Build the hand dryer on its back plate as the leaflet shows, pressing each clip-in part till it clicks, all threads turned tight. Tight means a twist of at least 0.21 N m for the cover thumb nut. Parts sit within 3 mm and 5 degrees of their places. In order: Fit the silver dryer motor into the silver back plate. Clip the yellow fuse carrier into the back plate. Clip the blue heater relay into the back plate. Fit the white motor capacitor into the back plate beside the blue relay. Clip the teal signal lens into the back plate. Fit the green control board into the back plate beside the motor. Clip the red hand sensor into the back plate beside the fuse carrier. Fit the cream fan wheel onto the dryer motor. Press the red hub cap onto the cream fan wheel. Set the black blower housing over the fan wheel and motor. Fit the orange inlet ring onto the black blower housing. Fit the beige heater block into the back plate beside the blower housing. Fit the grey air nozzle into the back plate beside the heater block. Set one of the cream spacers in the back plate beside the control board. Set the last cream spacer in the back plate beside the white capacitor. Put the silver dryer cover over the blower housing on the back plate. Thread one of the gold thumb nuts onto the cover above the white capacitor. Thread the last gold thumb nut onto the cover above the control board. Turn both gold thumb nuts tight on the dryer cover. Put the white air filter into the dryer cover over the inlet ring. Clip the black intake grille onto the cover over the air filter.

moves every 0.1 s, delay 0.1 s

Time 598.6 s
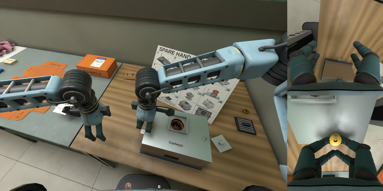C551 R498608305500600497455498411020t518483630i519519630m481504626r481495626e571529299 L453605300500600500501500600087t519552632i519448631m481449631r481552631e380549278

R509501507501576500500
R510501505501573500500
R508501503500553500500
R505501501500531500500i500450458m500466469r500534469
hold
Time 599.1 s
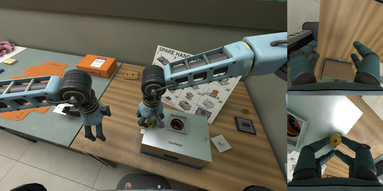C551 R501608307499600498403498475020t518483630i519519630m481504626r481495626e573526297 L453605300500600500501500600087t519552632i519448631m481449631r481552631e380549278

hold
Rt501534480
hold
R500500499500500500500
hold
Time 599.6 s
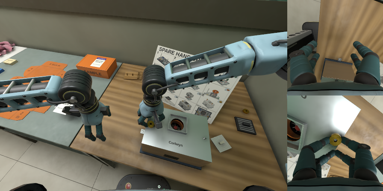C551 R501608307499600498402498478020t519483630i519519630m481504626r481495626e573525297 L453605300500600500501500600087t519552632i519448631m481449631r481552631e380549278

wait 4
Rm500467469r500533469
Rm500468469r500532469
Rt500525488i500460475m500476481r500524481
Rt500508498i500486496m500494496r500506496
R500500499501501500500t500499500i500501500m500505500r500495500
Rt500497500i500503500m500507501r500493501
Rt500495500i500505500m500510501r500490501
Rt500484500i500516500m500523504r500477504
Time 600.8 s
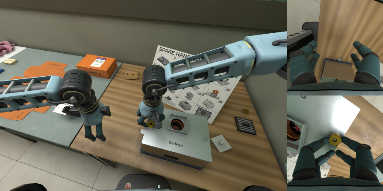C551 R501608307499600499402498478027t519478630i519522631m481511626r481489627e573525297 L453605300500600500501500600087t519552632i519448631m481449631r481552631e380549278

Rt500483500i500514500m500523504r500478504
R501500499t500491500i500509500m500519503r500482503
Ri500502500m500510502
Rt500502501r500495501
hold
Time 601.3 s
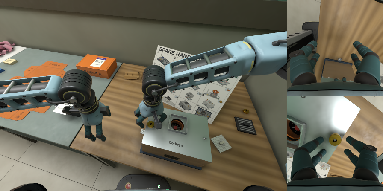C551 R501608307499600499402498479052t519466631i519534631m481534631r481466631e573525297 L453605300500600500501500600087t519552632i519448631m481449631r481552631e380549278

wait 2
R501499499
R502496499m500499500r500501500
R505484500500499499500
R511473501
R526466505500497499500
R543466509500495499500
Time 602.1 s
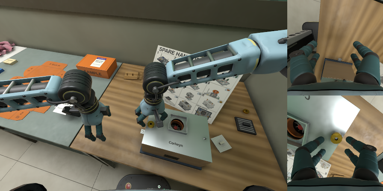C551 R503603307499600499402499478051t519466631i519534631m481534631r481466631e577523295 L453605300500600500501500600087t519552632i519448631m481449631r481552631e381549278

R561471513500493499500
R572476515500491499500
R578479516500491499500
R580480517500490499500
R581480517500491499500
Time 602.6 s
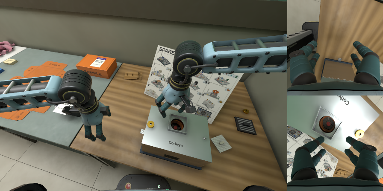C551 R527592313499600499405499468051t519466631i519534631m481534631r481466631e599525281 L453605300500600500501500600087t519552632i519448631m481449631r481552631e380549278

R581480517500491499500e542516456
R581480517500491499500
R581480518501490499500
R581480518501490499500
R581481517500490499500
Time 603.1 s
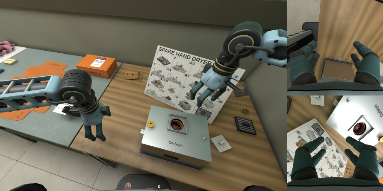C551 R559584321499600500410499456051t519466631i519534631m481534631r481466631e614532264 L453605300500600500501500600087t519552632i519448631m481449631r481552631e380549278

R581481517500491498500
R580482517500491498500
R576485517500491498500e505504489
R571493515500492499500e503503493
R564511514501493499500e503505495
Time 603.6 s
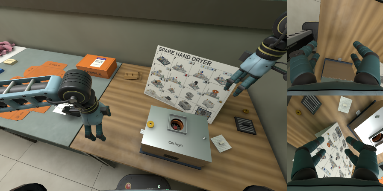C551 R590577328499600499417499445051t519466631i519534631m481534631r481466631e617537257 L453605300500600500501500600087t519552632i519448631m481449631r481552631e380549278

R557530512501494499500
R553548511501494498500
R551560511501494498500
R550566511501494498500
R549568510501494499500
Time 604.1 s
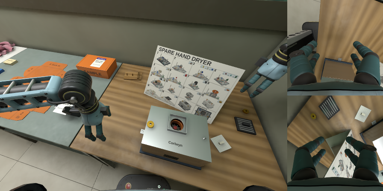C551 R612592333499600500422499438051t519466631i519534631m481534631r481466631e618542257 L453606300500600500501500600087t519552632i519448631m481449631r481552631e380549278

R547569510501494499500
R546569509501495498500
R544568509501495498500
R541563508501495498500
R534552507
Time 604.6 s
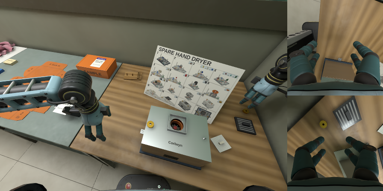C551 R630619337498600499427498432051t519466631i519534631m481534631r481466631e615547266 L453605300500600500501500600087t519552632i519448631m481449631r481552631e380549278

R525539505501497498500
R515523503
hold
R502503500
hold
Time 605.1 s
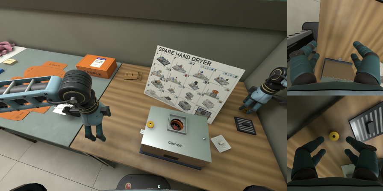C551 R639631339499600500429500430051t519466631i519534631m481534631r481466631e612552271 L453605300500600500501500600087t519552632i519448631m481449631r481552631e380549278

hold
hold
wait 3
R498506500500499500500
R497514502
R497519502
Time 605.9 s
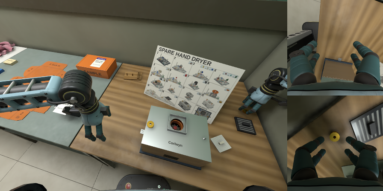C551 R639633340500600500429500429051t519466631i519534631m481534631r481466631e612553272 L453605300500600500501500600087t519552632i519448631m481449631r481552631e380549278

R497518502
R499512500
hold
R499501499501500500500
hold
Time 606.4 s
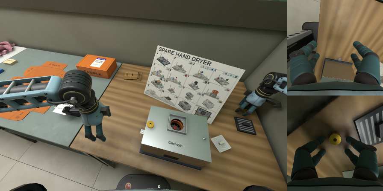C551 R638638340500600500430500429051t519466631i519534631m481534631r481466631e610555274 L453606300500600500501500600087t519552632i519448631m481449631r481552631e380549278

hold
hold
Rt500505500i500495500m500495500r500505500
hold
R500499498t500505500i500495500m500495500r500505500
Rt500506499i500492499m500492499r500508499
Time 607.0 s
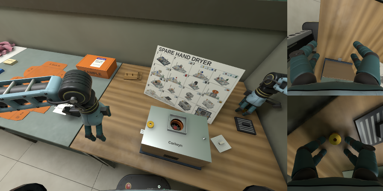C551 R638638340500600500430500429043t519471631i519530631m481530631r481470631e611555274 L453606300500600500501500600087t519552632i519448631m481449631r481552631e380549278

Rt500517495i500476493m500475493r500525493
Rt500499500i500500501m500499500r500501500
Rt500495501i500506501m500506501r500495501
Rt500492502i500510502
Rt500497501i500505501
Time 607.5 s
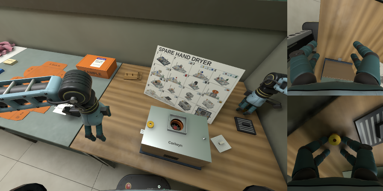C551 R639638340500600500430500429038t519472631i519526631m481526631r481475631e611555274 L453606300500600500501500600087t519552632i519448631m481449631r481552631e380549278

hold
Rm500501500
hold
Rt500507500i500493500m500494500r500506500
Rt500502499i500497499m500498500r500502500
Rt500507498i500490498m500491498r500509498
Rt500506500i500494500m500495500r500505500
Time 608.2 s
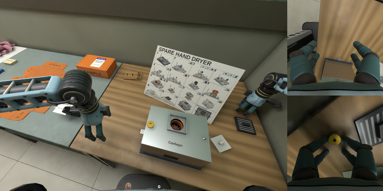C551 R639638340500600500430500429032t519476631i519524631m481524631r481476631e611555274 L453606300500600500501500600087t519552632i519448631m481449631r481552631e380549278

Rt500504500i500496500
Rt500498501i500500501m500497501r500503501
Rt500501500i500499500m500499500r500500501
R499499499t500507499i500491498m500493498r500507498
Rt500512496i500483494m500486494r500514494
Rt500514495i500479492m500482493r500518492
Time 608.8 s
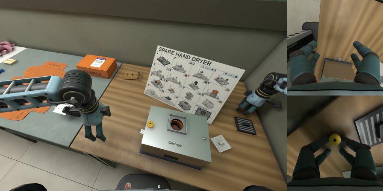C551 R639638340500600500430500429024t519480631i519520631m481517630r481483630e611555274 L453606300500600500501500600087t519552632i519448631m481449631r481552631e380549278

Rm500487495r500513494
Ri500478491m500492497r500508497
Rt500513496
hold
hold
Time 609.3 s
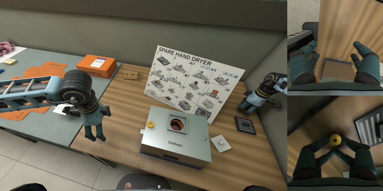C551 R638638340500600500430500429022t519481631i519520631m481506626r481494626e611555274 L453606300500600500501500600087t519552632i519448631m481449631r481552631e380549278

R494484497500494500500
R488468495500486500500
R478451492500471500500
R469440488500458500500
R462434486500449500500
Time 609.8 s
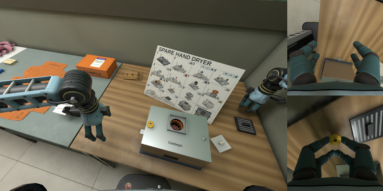C551 R633627338500600500449500414022t519481631i519520631m481506626r481494626e615549267 L453606300500600500501500600087t519552632i519448631m481449631r481552631e380549278

R459431484500445500500
R458431484499443500500
R458431484499443500500
R459432484499443500500
R459436484499444501500
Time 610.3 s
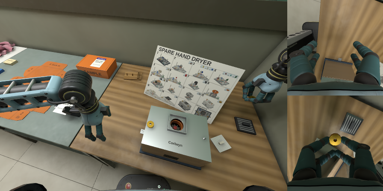C551 R617600333500600501522500403022t519481631i519520631m481506626r481494626e619545256 L453606300500600500501500600087t519552632i519448631m481449631r481552631e380549278

R460450484499445500500
R460466485499446500500e500493496
R460484485499445500500e500495497
R459497484499444501500
R458505484499443501500
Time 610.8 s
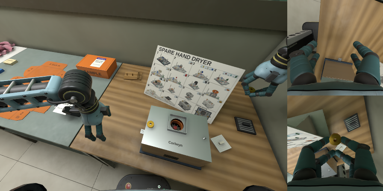C551 R602586327501600500583500444022t519481631i519520631m481506626r481494626e620543253 L453605300500600500501500600087t519552632i519448631m481449631r481552631e380549278

R458508484499443501500
R458509484499443501500
R458509484499443501500
R458509484500443501500
R457509484500443501500
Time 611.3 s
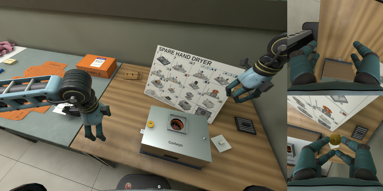C551 R586590321501600500598499518022t519481631i519520631m481506626r481494626e620543254 L453605300500600500501500600087t519552632i519448631m481449631r481552631e380549278

R457509484500443501500e497495508
R458508484500443501500e496493510
R458508483500443501500
R459508483499443501500
R460509484499445501500
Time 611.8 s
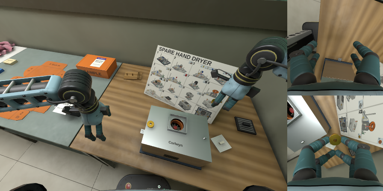C551 R569593316500600500556500583022t519481631i519520631m481506626r481494626e618542257 L453605300500600500501500600087t519552632i519448631m481449631r481552631e380549278

R463508485499449500500
R469507488500458501500
R476505490500468501500
R485503494500481501500
R493501496500490501500
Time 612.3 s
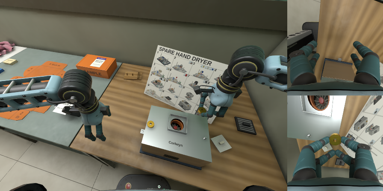C551 R557596311500600500504500600022t519481631i519520631m481506626r481494626e616540263 L453605300500600500501500600087t519552632i519448631m481449631r481552631e380549278

hold
R499499499
hold
hold
B499502495
B496507482
